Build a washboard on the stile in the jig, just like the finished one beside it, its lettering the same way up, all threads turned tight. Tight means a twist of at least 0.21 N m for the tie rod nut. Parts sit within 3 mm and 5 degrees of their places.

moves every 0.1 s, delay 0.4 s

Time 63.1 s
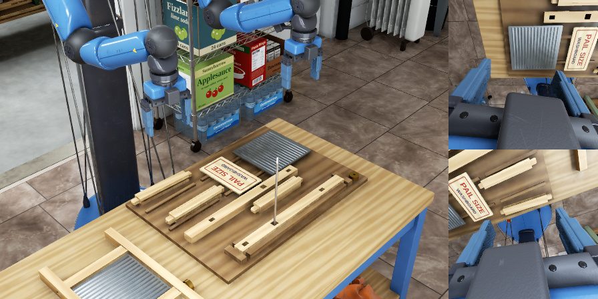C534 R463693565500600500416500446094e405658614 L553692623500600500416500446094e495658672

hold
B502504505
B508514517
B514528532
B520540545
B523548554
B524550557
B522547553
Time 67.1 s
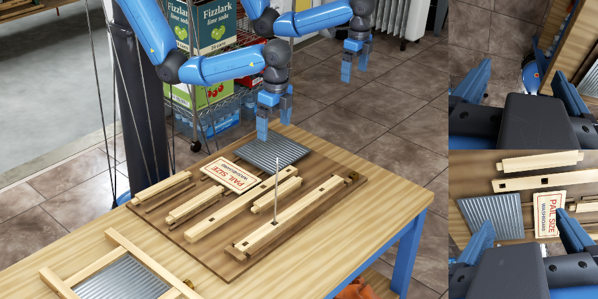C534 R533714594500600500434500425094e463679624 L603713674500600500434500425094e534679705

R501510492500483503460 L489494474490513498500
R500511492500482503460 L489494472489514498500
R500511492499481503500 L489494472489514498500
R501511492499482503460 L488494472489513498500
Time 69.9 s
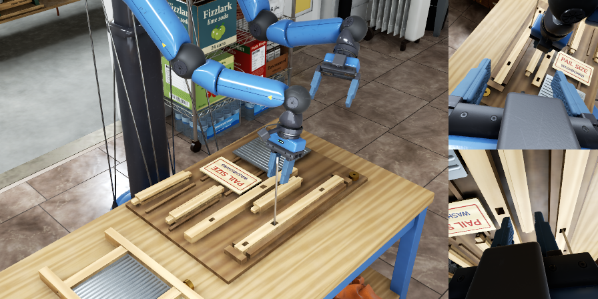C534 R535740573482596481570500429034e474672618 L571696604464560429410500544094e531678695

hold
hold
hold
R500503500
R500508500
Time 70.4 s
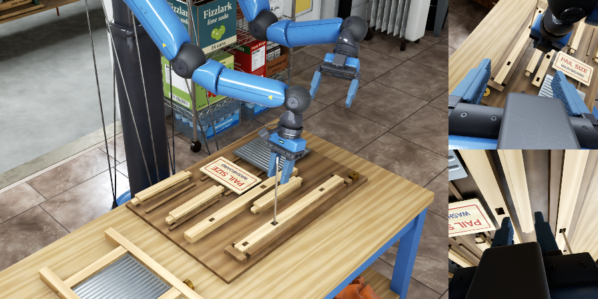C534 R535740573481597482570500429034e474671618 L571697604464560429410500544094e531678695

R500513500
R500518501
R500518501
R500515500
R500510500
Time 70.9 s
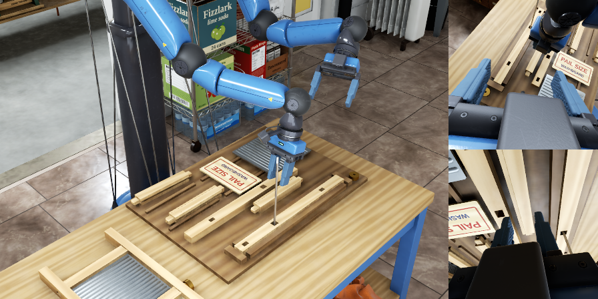C534 R535743573481597482570500429034e475671617 L571697604464560429410500544094e531678695

R500506500
hold
R500500500
R500500500500500500483
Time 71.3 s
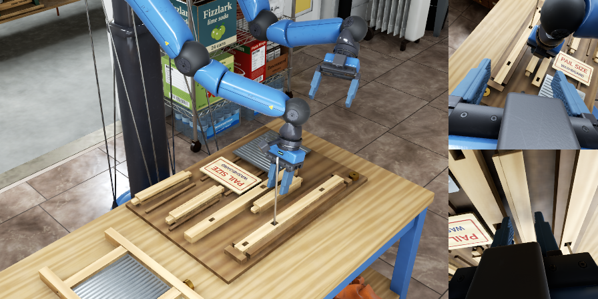C534 R535750574481597482570500429034e477669617 L571697604464560429410500544094e531678695

hold
R500499500
hold
hold
hold
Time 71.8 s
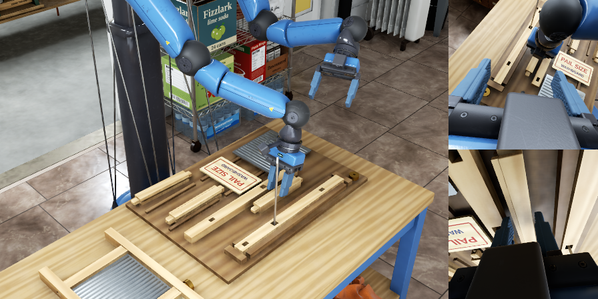C534 R535752574481597482570500429034e478669616 L571697604464560429410500544094e531678695

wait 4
R500499501
hold
hold
R500499500
hold
hold
R500494500500501499500
R500488500
R499484498499501496500 L500499501
R498481496499501492500
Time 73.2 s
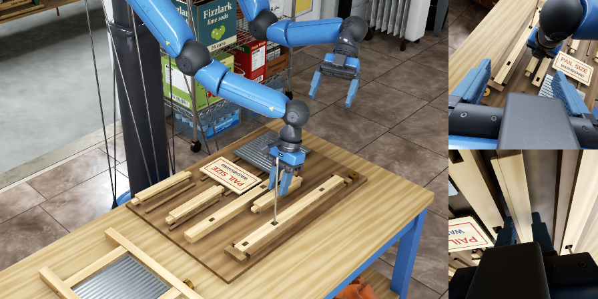C534 R535751574481597482570500429027e478669616 L571697604464560429410500544094e531678695

R497484494498502487500
R496488492497504484500
R496491491496504483500
R497491491496504482500
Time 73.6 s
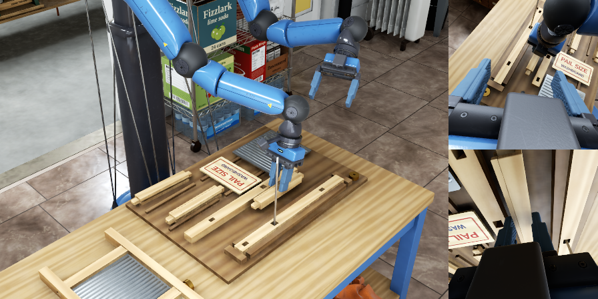C534 R536747573484597481569497428027e474672618 L571697604464560429410499544094e531678695

R497491491497504481500 L500500500
R497490491498504481500
R496490491498504482500
R495489491499504482500
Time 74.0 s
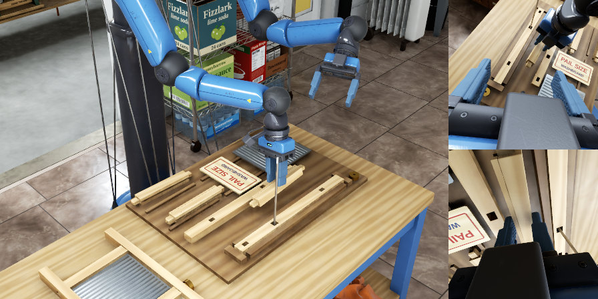C534 R534741570506597478563479425027e461680621 L571696604464560429410500544094e531678695

R495489491499504481500
R496488491500505481500
R495488491501505481500
R495488491501505482500
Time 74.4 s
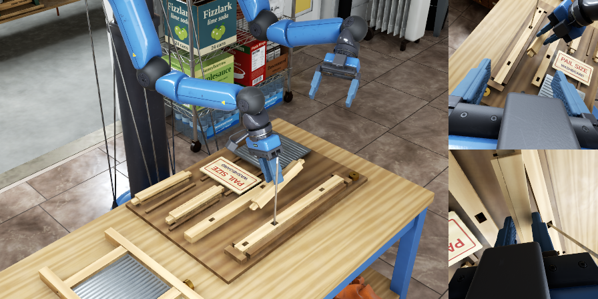C534 R533737566531591473549460423027e447685626 L571697604464560429410500544094e531678695

R495487491501505482500
R494486490502505482500
R493487489503505482500
R493487489504506482500
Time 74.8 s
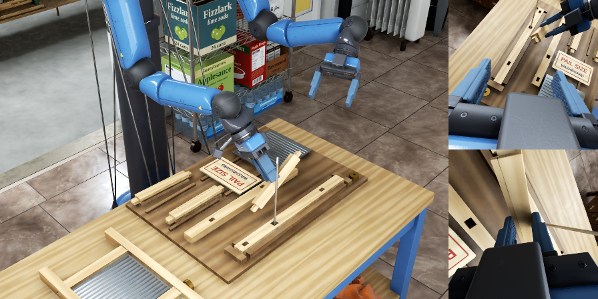C534 R530732562554578470530448420027e437688631 L571697604464560429410500544094e531678695

R492487489505507483500
R492488488505507483500
R492488487506508484500
R491489486507508484500
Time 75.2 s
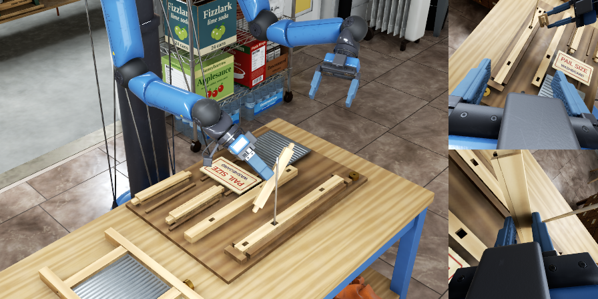C534 R528726557572562467508446416027e431689635 L571697604464560429410500544094e531678695

R490491485507509485500
R490492483507510486500
R490494482508511487500
R489496480508512488500
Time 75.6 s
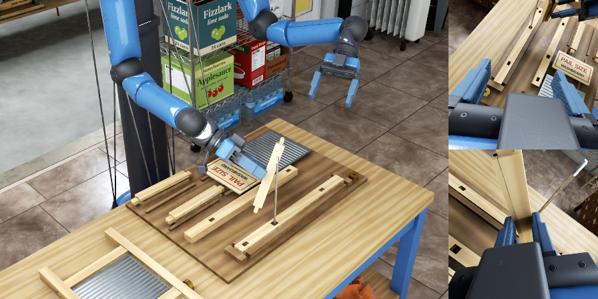C534 R524720552581544463485454413027e428689637 L571697604464560429410500544094e531678695

R488498478508513489500
R488501476509514490500
R487505473509514492500
R487509472508515493500
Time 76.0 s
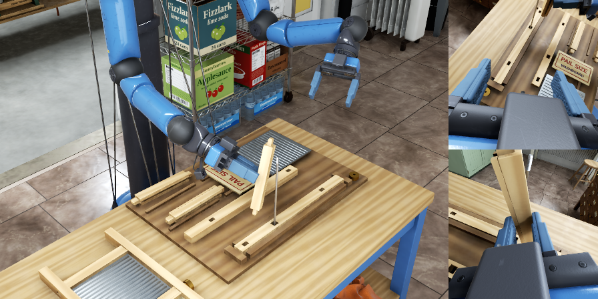C534 R520717544584531454463470412027e428689638 L571697604464560429410500544094e531678695

R489512475507513495500
R491513480505511497500
R494510487503507498500
R497507495502503499500
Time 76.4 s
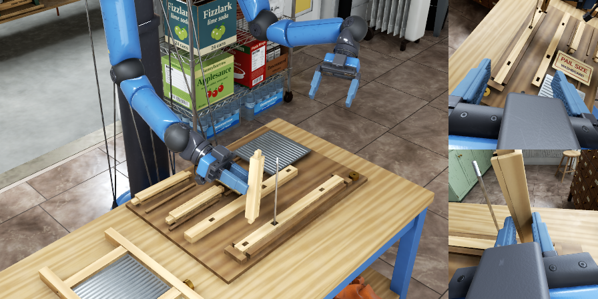C534 R514718533577525441442489419027e429689635 L571697604464560429410500544094e531678695

R498503498
hold
hold
hold
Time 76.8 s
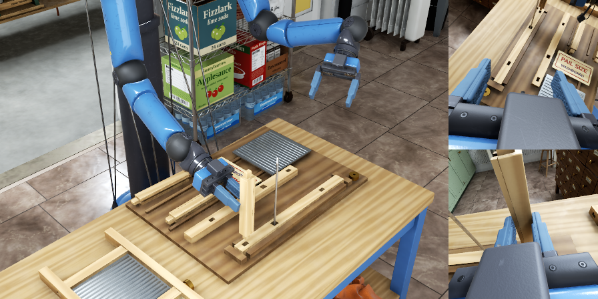C534 R510723524568526431429499429027e431688631 L571697604464560429410500544094e531678695

R500501500
R500503500
R500507500
R500511500
R500512500
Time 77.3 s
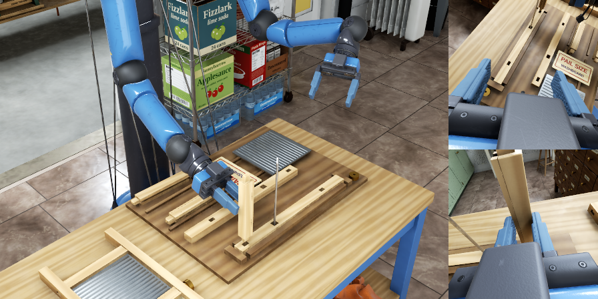C534 R510724523567527431429500430027e431688631 L571697604464560429410500544094e531678695

R500511501
R500508501
R500504500
R500502500
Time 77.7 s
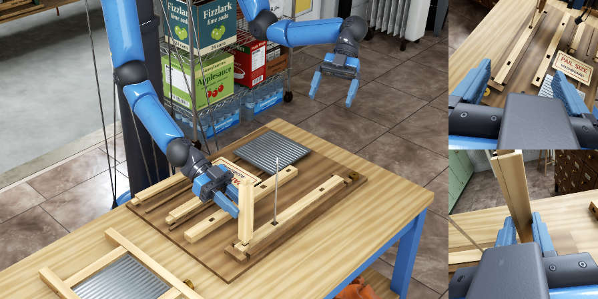C534 R510727523567526431429500430027e432688630 L571697604464560429410500544094e531678695

hold
hold
hold
hold
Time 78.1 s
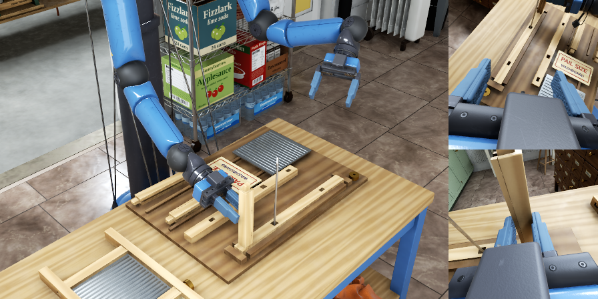C534 R510731523567527431429500430027e433688629 L571697604464560429410500544094e531678695

R500500500500500500523
hold
hold
hold
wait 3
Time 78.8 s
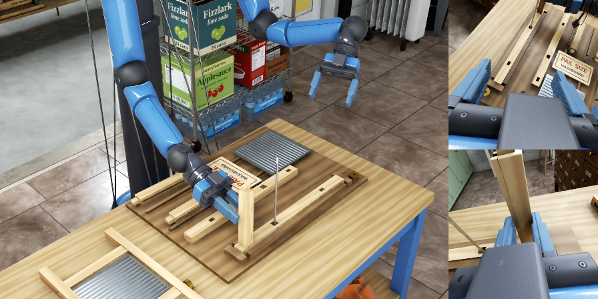C534 R510731523567526431429500430027e433688629 L571697604464560429410500544094e531678695

hold
hold
hold
hold
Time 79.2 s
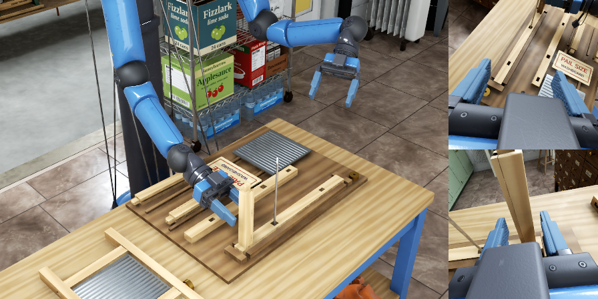C534 R510731523567526431429500430050e433688629 L571697604464560429410500544094e531678695

R496498504
R491497509
R487496514500499503500
R485496517500498507500
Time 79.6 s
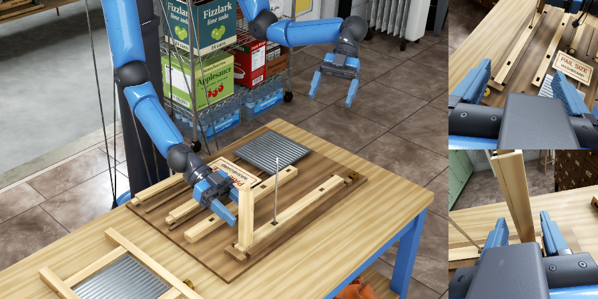C534 R510731523567526431429500430050e433688629 L571697604464560429410500544094e531678695

R487499515500497511500
R490502511500496514503
R492505509500495517500
R493506508500495519500
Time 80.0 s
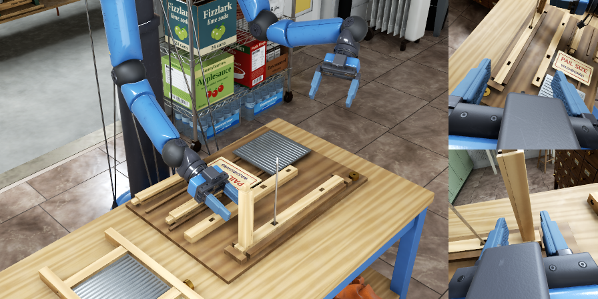C534 R506730528567529432429497429050e430689633 L571697604464560429410499544094e531678695

R493505507500495519500
R493505507500495518503
R492505508500494518500
R491505508500494519500
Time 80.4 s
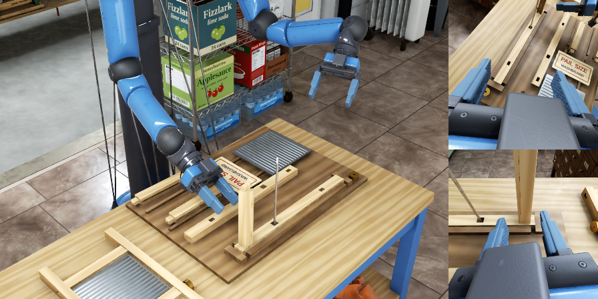C534 R501731533563544436437482425050e427689639 L571697604464560429410500544094e531678695

R492505507500495519500
R493504507501495518500
R492504508501495518500
R492504507500495518500
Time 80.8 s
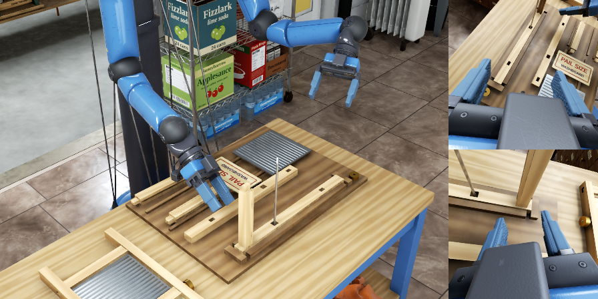C534 R498733536553561441451466420053e426689640 L571697604464560429410500544094e531678695

R492504507500495518500
R492503508500494518500
R491503508500494518500
R491504507501495519500
